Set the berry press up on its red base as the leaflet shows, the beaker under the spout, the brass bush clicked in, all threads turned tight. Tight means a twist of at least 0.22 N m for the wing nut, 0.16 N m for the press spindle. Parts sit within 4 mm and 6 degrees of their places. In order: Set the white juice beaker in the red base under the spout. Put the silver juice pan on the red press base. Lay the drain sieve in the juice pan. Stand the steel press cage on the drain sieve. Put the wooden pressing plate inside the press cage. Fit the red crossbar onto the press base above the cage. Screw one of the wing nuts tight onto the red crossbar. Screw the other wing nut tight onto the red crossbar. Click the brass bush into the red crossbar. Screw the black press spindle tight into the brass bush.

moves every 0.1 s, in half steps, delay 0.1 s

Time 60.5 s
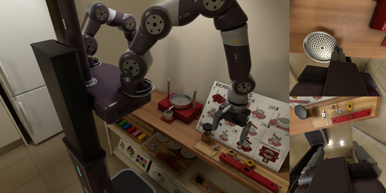C532 R572626378499600500570501429094e543508387 L480665508500600501560501420004e472539502

L559462451498530500500
L541474463498524500500
L534480472498520500500
L534482474498518498500
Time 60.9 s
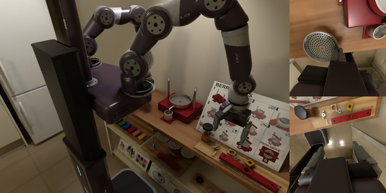C532 R573627378499600500570501429094e543507387 L494657499499600500542501409004e485530495

L536482473500518498500
L536482473500520500500
L534480474498518500500
L534480474498518500500
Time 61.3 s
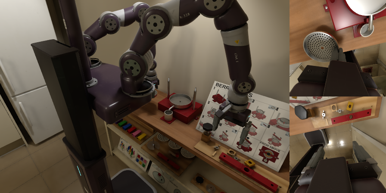C532 R573627378499600500570501429094e543507387 L502653493500600501529501404004e491526489

L542480473498522500500
L561474465500528500500
L583470459500536500500
L597474465500538500500
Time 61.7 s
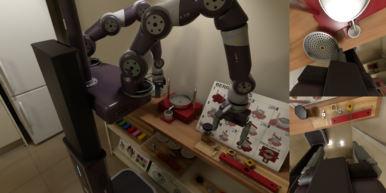C532 R572626378499600500570501429094e543507387 L513649487499600500512500401004e492524483

L604484476500536500500
L602500495500532498500
L592516511500528498500
L566534517500522498500
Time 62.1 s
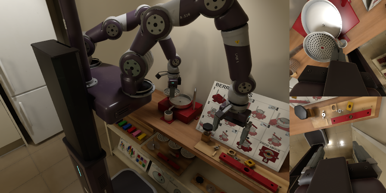C532 R573627378499600500570501429094e543507387 L534646482498600500485500401004e496530477

L538544515500514498500
L516542510
L504532506
L498516502
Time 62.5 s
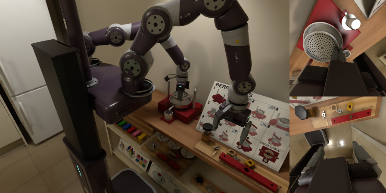C532 R573627378499600500570501429094e542507387 L545654484498600500474499403004e499544479

L496504502
hold
hold
L496512500500500498500
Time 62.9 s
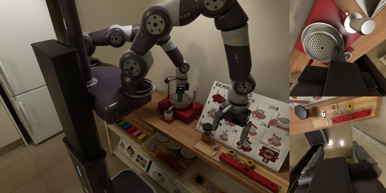C532 R572627378499600500570501429094e542507387 L545656484498600500474499403004e500546479

L496526502500500496500
L496530502
L496524500
L496518500
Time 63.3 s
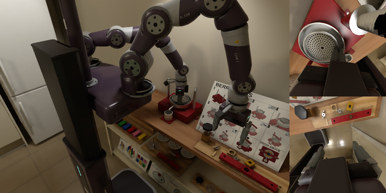C532 R573627378499600500570501429094e543507387 L545661485500600500474500403004e500550479

L498514500500500498500
L498508500
hold
hold
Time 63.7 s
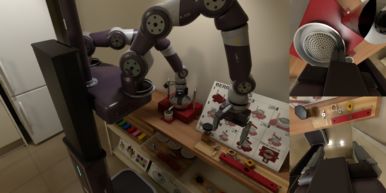C532 R573627378499600500570501429094e543507387 L545665485500600500474500403004e500553479

L496498500500500500510
L496498500500500500508
hold
L498498500
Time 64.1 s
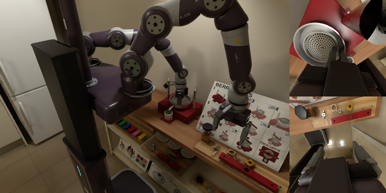C532 R573627378499600500570501429094e543507387 L545665485500600499474500403012e500553479

hold
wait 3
L498484500
L496466500
L492448502
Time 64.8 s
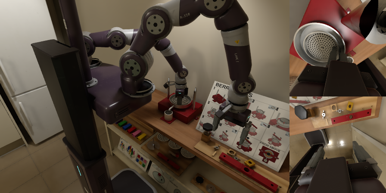C532 R573627378499600500570501429094e543507387 L545664485500600499474500403012e500552479

L486438506500498500503
L466440520500494500500
L445446539500488500503
L425458557500482502500
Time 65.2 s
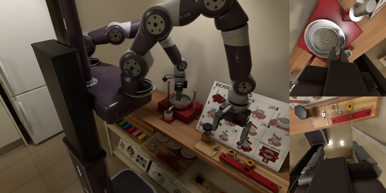C532 R573627378499600500570501429094e543507387 L542652487501600500476500403015e498539481

L413466567500476502504
L409478575500472502500
L409486581500470502503
L413494585500470502500
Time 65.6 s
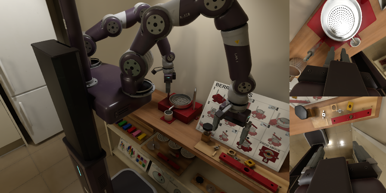C532 R572626378499600500570501429094e543507387 L525645500501600500492500400022e491526491

L415500587500468502500
L415504589500468502500
L419506591502468502500
L421510593502466502500
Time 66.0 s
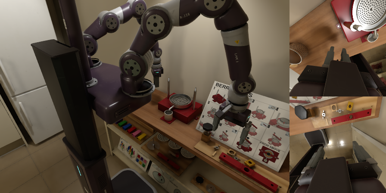C532 R573627378499600500570501429094e543508387 L508645518501600499515499401025e483523505

L421512593502466500503
L421514593502470500500
L423516595502470502500
L427522595500472502500
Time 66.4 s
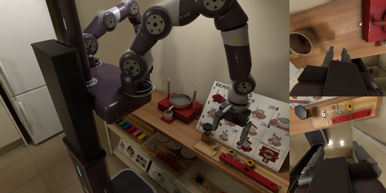C532 R572626378499600500570501429094e543508387 L492647538501600500538499407028e473524520

L431528587500476502500
L443536573502480500500
L457542555502484500500
L474540532
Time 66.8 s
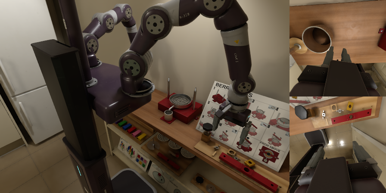C532 R572626378499600500570501429094e543508387 L479653556501600499554499416028e462531532

L488532514502496502500
L496518504
L498504500502500500500
hold
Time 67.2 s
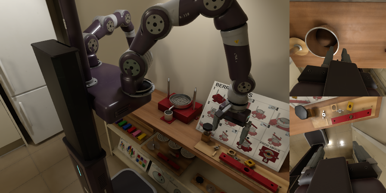C532 R572626378499600500570501429094e543508387 L476660560500600500557500418028e461538536

hold
L498512500
L500526500
L500534500
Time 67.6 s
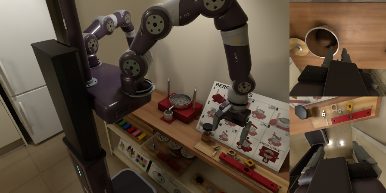C532 R572626378499600500570501429094e543508387 L476661560500600500557500418028e461539536

L500534500
L498530500
L498524500
L498514498
